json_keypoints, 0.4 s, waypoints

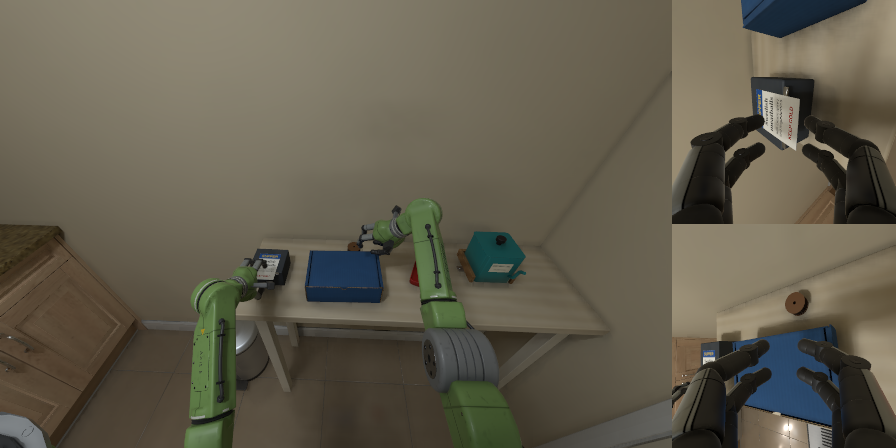R 698 -83 169, 41 43 -80, -6 -87 -49, 30, tips 19 -23 147, 18 23 146, -18 22 146, -18 -23 146. L 603 270 106, 77 -2 -64, -64 1 -77, 43, tips 19 30 146, 18 -30 147, -18 -30 147, -18 30 146. Base. Camera 119 4 728, 77 3 -64, 4 -100 0
{"right": {"points": [648.4, -134.6, 265.1, 699.2, -61.1, 181.0, 696.3, -104.9, 156.1], "thumb": [18.5, -23.2, 146.8], "index": [18.4, 23.3, 146.3], "middle": [-18.4, 22.5, 146.2], "ring": [-18.4, -23.1, 146.5]}, "left": {"points": [510.9, 272.2, 183.3, 582.4, 270.6, 81.9, 623.2, 269.8, 130.5], "thumb": [18.5, 29.8, 146.4], "index": [18.4, -29.7, 146.8], "middle": [-18.4, -30.0, 146.7], "ring": [-18.4, 30.2, 146.5]}, "base": [0.0, 0.0, 0.000]}

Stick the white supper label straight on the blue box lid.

{"right": {"points": [680.3, -169.3, 248.3, 723.3, -85.9, 169.4, 718.0, -126.5, 139.8], "thumb": [18.5, -23.4, 146.8], "index": [18.4, 23.4, 146.2], "middle": [-18.4, 22.1, 146.2], "ring": [-18.4, -22.7, 146.7]}, "left": {"points": [511.8, 272.6, 182.6, 583.1, 270.7, 81.1, 623.9, 270.1, 129.6], "thumb": [18.5, 29.3, 146.4], "index": [18.4, -29.3, 146.7], "middle": [-18.4, -29.6, 146.6], "ring": [-18.4, 29.8, 146.4]}, "base": [0.5, -0.2, 0.000]}
